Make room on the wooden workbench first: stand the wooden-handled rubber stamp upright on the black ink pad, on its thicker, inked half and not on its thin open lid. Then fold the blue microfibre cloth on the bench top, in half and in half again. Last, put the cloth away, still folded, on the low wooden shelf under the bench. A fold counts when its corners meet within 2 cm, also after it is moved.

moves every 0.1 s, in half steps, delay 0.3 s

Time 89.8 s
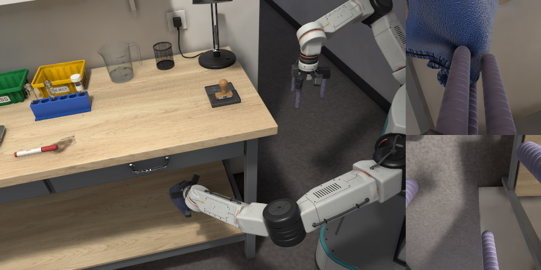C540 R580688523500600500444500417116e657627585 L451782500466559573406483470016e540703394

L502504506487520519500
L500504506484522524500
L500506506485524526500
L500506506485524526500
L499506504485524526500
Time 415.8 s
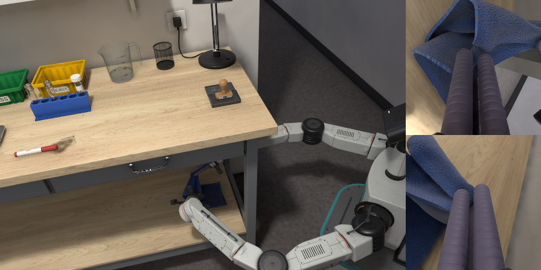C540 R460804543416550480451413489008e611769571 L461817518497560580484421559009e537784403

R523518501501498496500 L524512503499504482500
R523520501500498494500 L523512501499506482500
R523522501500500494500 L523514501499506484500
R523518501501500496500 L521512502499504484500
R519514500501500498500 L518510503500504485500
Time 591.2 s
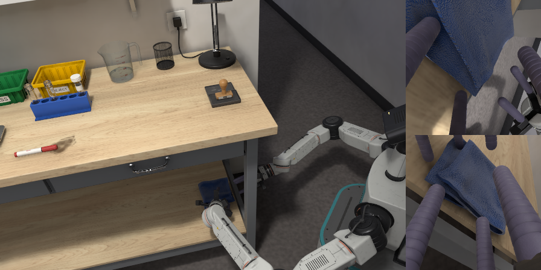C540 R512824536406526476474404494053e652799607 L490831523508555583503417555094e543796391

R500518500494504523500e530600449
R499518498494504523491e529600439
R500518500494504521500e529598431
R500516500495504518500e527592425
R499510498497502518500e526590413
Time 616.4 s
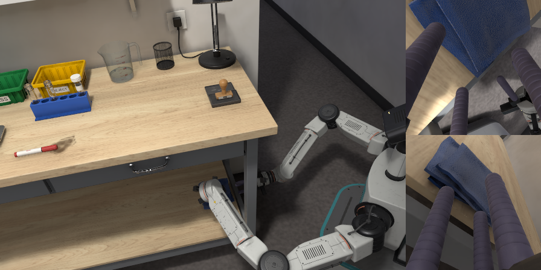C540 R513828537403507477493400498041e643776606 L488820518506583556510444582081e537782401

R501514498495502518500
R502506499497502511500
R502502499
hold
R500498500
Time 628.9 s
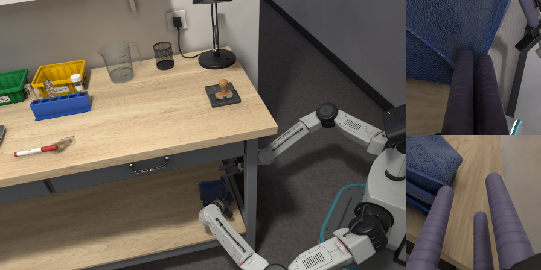C540 R492824562404517480486402485042e639771603 L500834528531550581518413546008e542802400

R502510501
R504508501
R504508501
R504508501
R504506501
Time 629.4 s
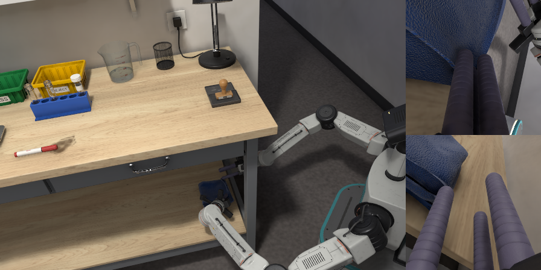C540 R492827563404517480486402485042e639774603 L500834528531550581518413546008e542802400

hold
R502500499
hold
hold
hold
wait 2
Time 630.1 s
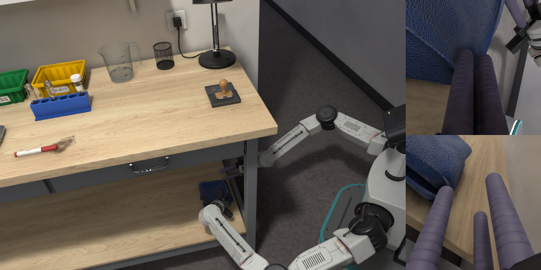C540 R493829563404517480486402485042e639776603 L500834528531550581518413546008e542802400

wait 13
R509498501
R518498503
R525496505
R527496506
R526496509499500502500
R525498513498502507504
R518502519494504514500e532558515
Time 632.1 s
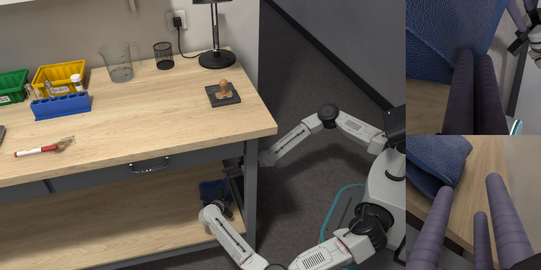C540 R497829564404517480486402485042e642774605 L500834528531550581518413546008e542802400

R511506530491508524506e530584510
R510508539486512529500
R511506543485512532500
R512508540487512531500
R513506536488510529500
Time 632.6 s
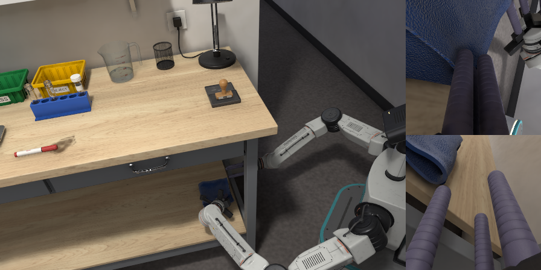C540 R502830570401504484498400491048e649784608 L500834528531550581518413546008e542802400

R509504524490508522500
R505502515494506514503
R502500508
hold
hold
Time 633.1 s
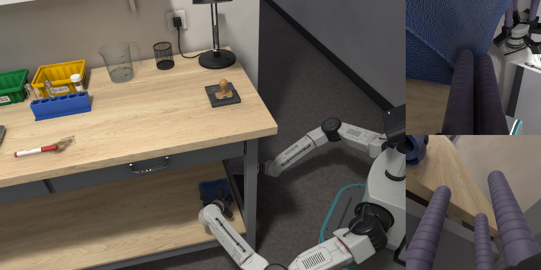C540 R505832578402479494521402501048e651799606 L500834528531550581518413546008e542802400

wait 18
R501496496500498500500
R502492493499494498500
R502488487501488498500
R504486480501484496500
R506486477501482496500
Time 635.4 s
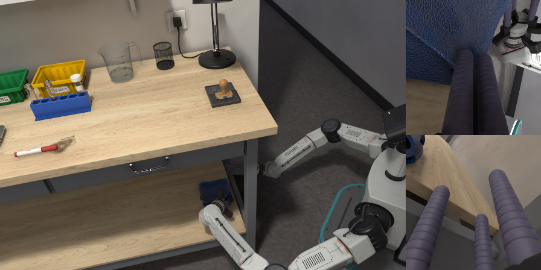C540 R505832579403478494522403502051e651800606 L500834528531550581518413546008e542802400

R504484480501482496500
R504488484501486496500
R503492489501490498500
hold
hold
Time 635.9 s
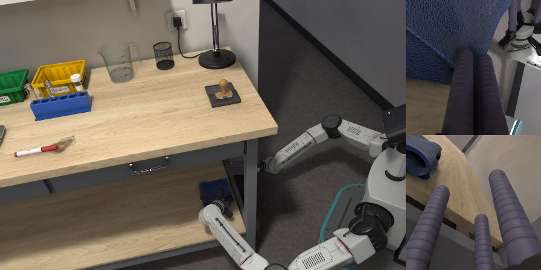C540 R506829574404481480518402504051e651794608 L500834528531550581518413546008e542802400

hold
hold
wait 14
R500496500495500497500
R498496501491500497500e502504499
R496496501483500493500
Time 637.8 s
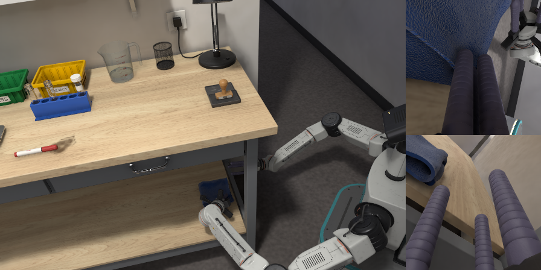C540 R506828573405482476517402504051e651792608 L500834528531550581518413546008e542802400

R495498504476500489503
R493494504471502488500
R490496503468502485505
R490496503466500485500
R492494502466500485500e502498501
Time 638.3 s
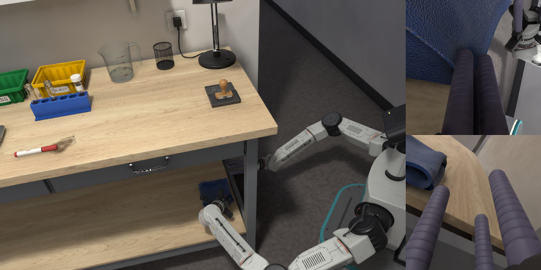C540 R505828573403486478510402519051e651791608 L500834528531550581518413546008e542802400

R494498502468502485500e502500501
R492498502468502485504
R492496502466502485500
R492496502466500485500
R493496504468500485500
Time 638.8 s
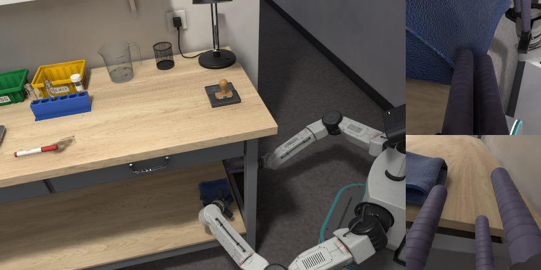C540 R503827574402494483497413549059e651789609 L500834528531550581518413546008e542802400

R493494504468502485504
R494496502466502485500
R494498500466502485500
R494496502468500485500
R494496500468500485504
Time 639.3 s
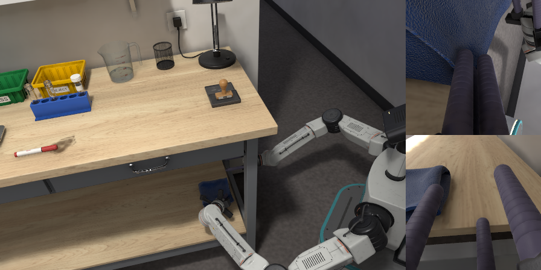C540 R500826575401503484486434574064e650786609 L500834528531550581518413546008e542802400

R492498502468502485500
R492496500468502485500
R494496502469500487500
R496496499473500487500
R498498501481500491500
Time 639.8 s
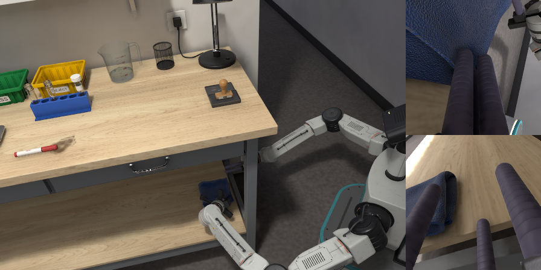C540 R498826575402512483480463591068e650784609 L500834528531550581518413546008e542802400

R498494501488500495503
hold
hold
hold
hold
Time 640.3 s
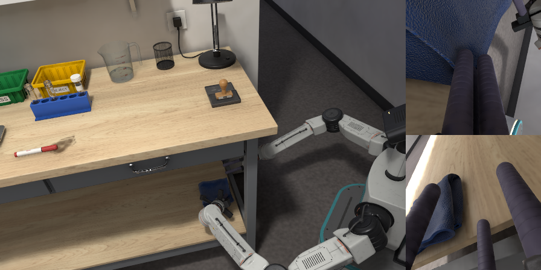C540 R497826575403517480478483596071e650785609 L500834528531550581518413546008e542802400

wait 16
L500498500
L500492500
L499484498
L499478496496498501510
L491478492489494503508
L483478486481490506529
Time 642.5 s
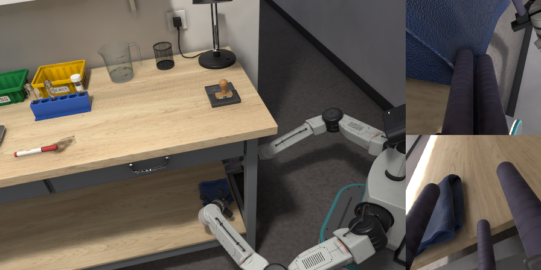C540 R497826575403517480478483596071e650785609 L500833528531550581518413547008e542802400

L480474481475488506500
L477474478471486507540
L473472475471484507500e490466507
L473472475471484507519e490464509
L474474477471484509500e490462514
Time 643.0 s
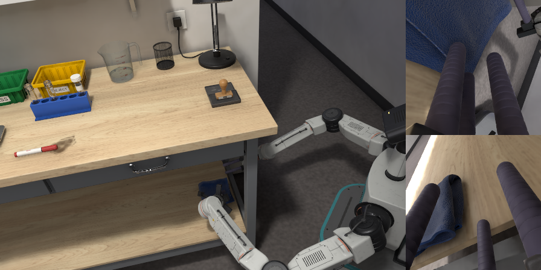C540 R497826575403517480478483596071e650784609 L496827524522563574516423561041e540794398

L477474480475486508506
L485482486483490505500
L491490490489494503500
hold
L500496500
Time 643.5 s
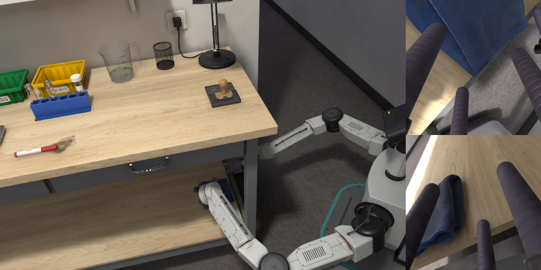C540 R497826575403517480478483596071e650784609 L489821518508581558511441580080e538784400

hold
hold
R503498495504500501500
R505498488509498503497
R508496479518496505500
R512498471527494506500
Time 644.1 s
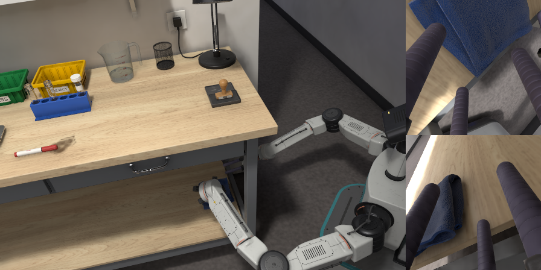C540 R497826575403517480478483596071e650784609 L488820517507583556510444582080e537782401

R515496468531494507500
R517498466533494507500
R516496464536492508500
R515498466536492508500
R515498466534492508497
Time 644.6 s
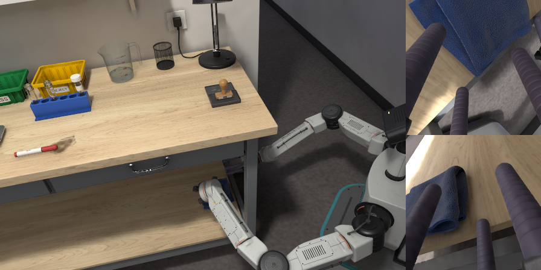C540 R500826569403516480475463590068e648778609 L488820518507583556510444582080e537782401

R515496466534492508500
R515498466536494508500
R515496466536494508500
R515496466536492508500
R515498468533492507500
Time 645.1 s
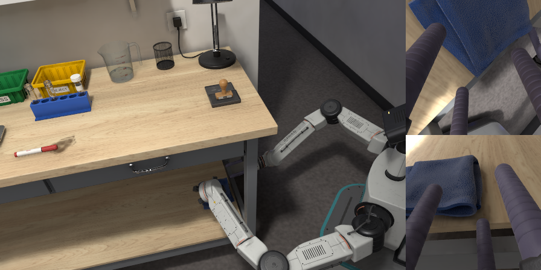C540 R504826560404516478473434570065e645768607 L488820518507583556510444582080e537782401

R515498466533492507500
R515496466536492508497
R516498464536492508500
R517498466534494508500
R517498466534494508500
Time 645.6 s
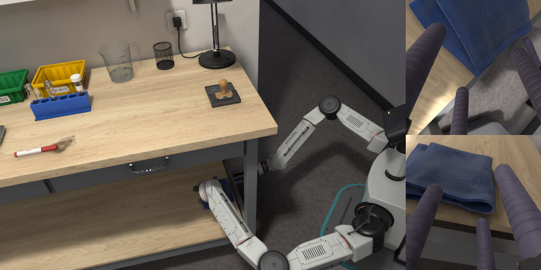C540 R508826551404516477475413542065e640758602 L488820518507583556510444582080e537782401

R515498466534492508494
R515504466531494513500
R512510471525498520488
R505522482510502526500
R498528494497504532490
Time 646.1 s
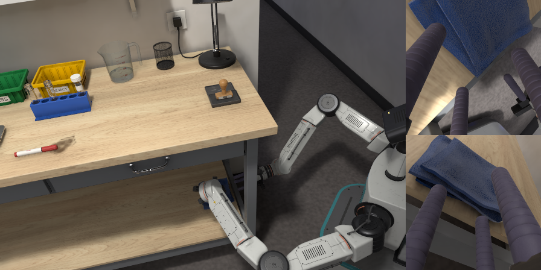C540 R512826541404517476481402509056e635750596 L488820517507583556510444582080e537782401

R499532498492504534500
R499526498493504531497
R502518499494504523500
R502510501496502514500
R501502502
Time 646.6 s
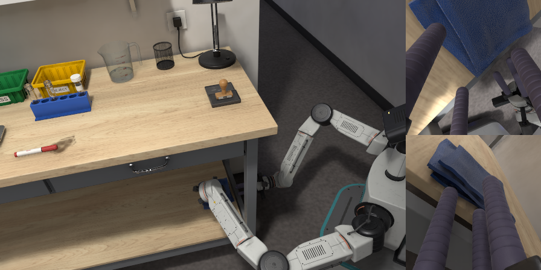C540 R513832537402495479505400501033e629765594 L488820518507583556510444582080e537782401

R500500500
hold
hold
R500494500501500498503
R500488500502500493512
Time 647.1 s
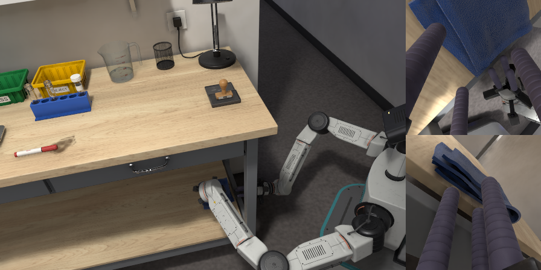C540 R513835537403483480517401503030e627776593 L488820517507583556510444582080e537782401

R501480502504498484500
R502476501506496477522
R502468501506496471500
R502468501507496467513
R501466498507496467500
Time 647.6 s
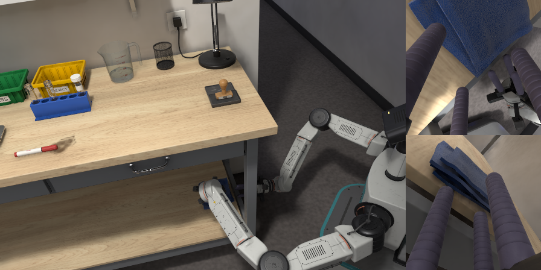C540 R513832537403491479508400501047e628770594 L488820518507583556510444582080e537782401

R498468494508496466516
R492472488508496466500
R489474485508498466513
R489476485507500469500
R490476488507502475504
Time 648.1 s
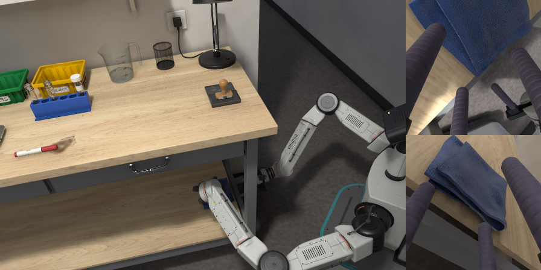C540 R512824536406522476478403494083e632744591 L488820518507583556510444582080e537782401

R493484492505502482500
R496490495503500489500
R499494498502500493500
R500496500501500498500
hold
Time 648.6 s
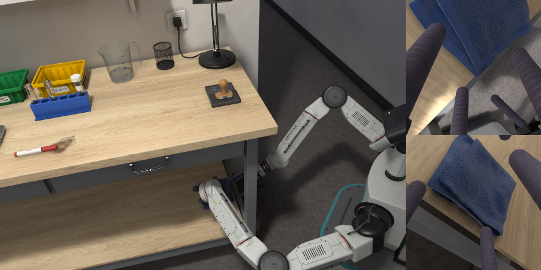C540 R510819533413545478456411489099e631725577 L488820518507583556510444582080e537782401

hold
R493502498499502498491 L502500501504500499500
R484508496501506496470 L504502505508500498504
R475518495503508491500 L505508509516498497500
R467522493502512487460 L507510510524496497509
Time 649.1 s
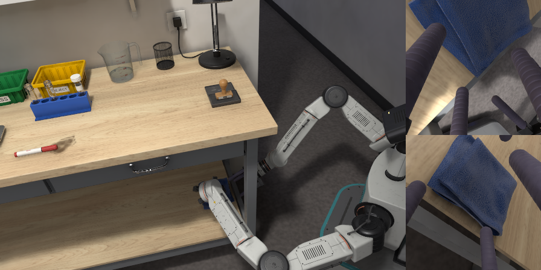C540 R509819533414547478454412489099e631723575 L488820518507583556510444582080e537782401

R462524493502514485479 L508516512530496495500
R464524492502514487481 L508514514532498495500
R469524493503512489500 L508514514529498493503
R475522495503508491500 L505512511525496494500e514536483
R487518498503504495500 L504514505518498497500e513534488
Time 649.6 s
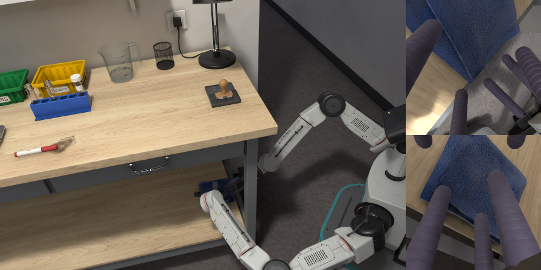C540 R501825531418557487444418492043e623721559 L489824520508570571506428569089e540787395

R498516499 L503518503510498499500
R500512500500502500500 L501516502
R502512499 L501514502
R502510499 L502512501
R502510499 L502512499
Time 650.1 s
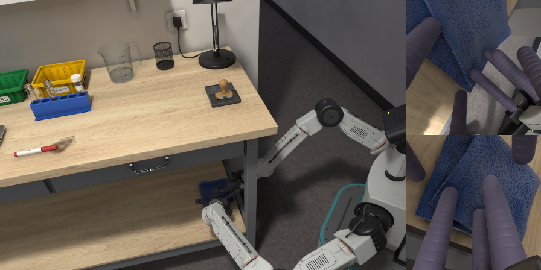C540 R496831530421561493439421494034e617724547 L490829522509556582501417556092e543795391

R502506499
hold
R502504499
hold
R502504499500500500493
R503504503
R504506505499500498488
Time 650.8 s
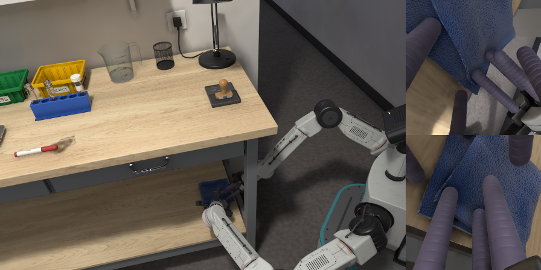C540 R496833530421561493439421494033e616725546 L490831522508556583502417556092e543796391

R502506506
R502506506500500500493
R502506508
R504506507500500500485
R505506509
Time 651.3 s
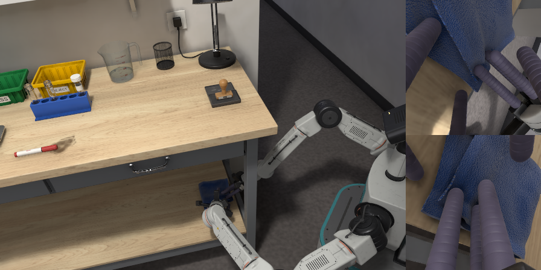C540 R496834531421561493439421494016e616726547 L490831522508556583502417556092e543796391

R504506507
R504506505
hold
hold
hold
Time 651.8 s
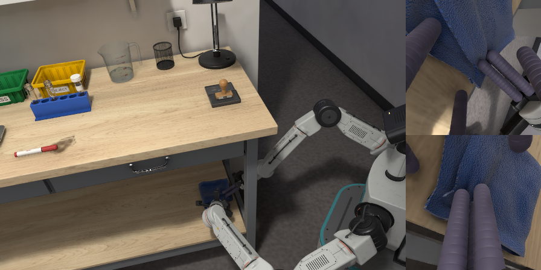C540 R497834532421561493440421494008e616726549 L490831522508556583502417556092e543796391

R503500503
R503496503
R502492501
R502490499
R505490496
R509492495
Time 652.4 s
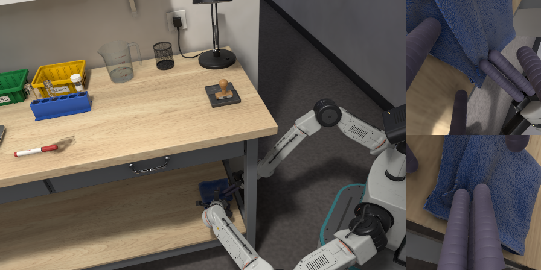C540 R497834533421561493439421495008e616726550 L490831522508556583502417556091e543796391

R507494496
R505498496
R505498496
hold
hold
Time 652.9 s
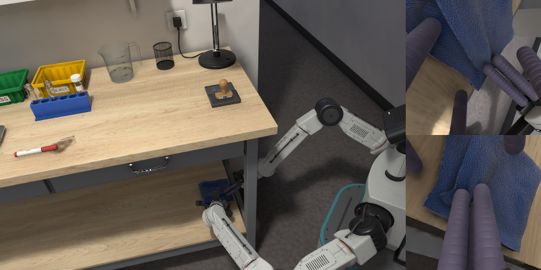C540 R498832532421561493439421494008e617724548 L490831522508556583502417556092e543796391

R500498500
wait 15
R500502500
R500506500
R502508499
R502508499
R502510499
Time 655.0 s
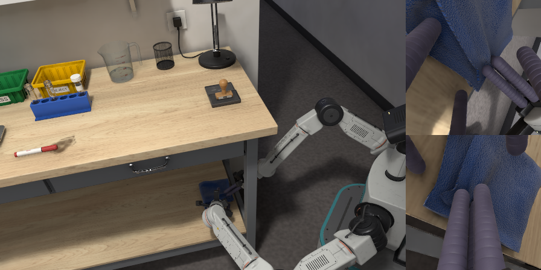C540 R498833531421561493439421494008e617724548 L490831522508556583502417556092e543796391

R500508500500500500510
R501504498500500500506
R501502496499500498512
R502504493
R500502492499498498509
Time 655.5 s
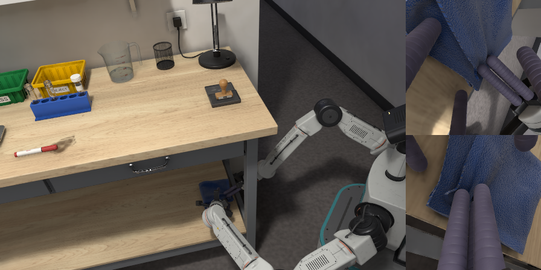C540 R498834531421561493439421494008e617725549 L490831522508556583502417556092e543796391

R500500492
R502502493500500500507
R501500491
R500502492
hold
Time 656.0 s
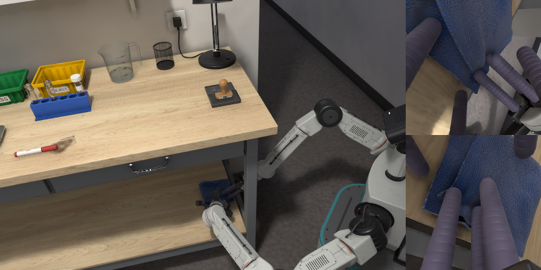C540 R498834530421561493439421494026e617725548 L490831522508556583502417556092e543796391

hold
hold
R501502498
R501496498
R503490497
R501484498
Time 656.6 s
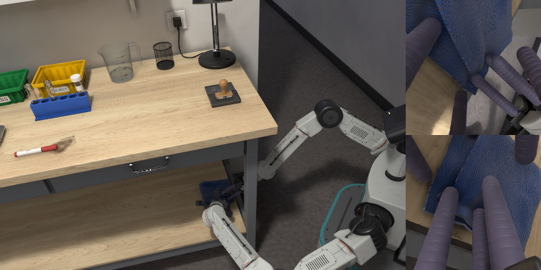C540 R498833529421561493439421494032e616725546 L490831522508556583502417556092e543796391

R502478501500498500515
R512472505499496504500
R521470508499494509537
R528470510497490511500
R533468511496486514534e532502584
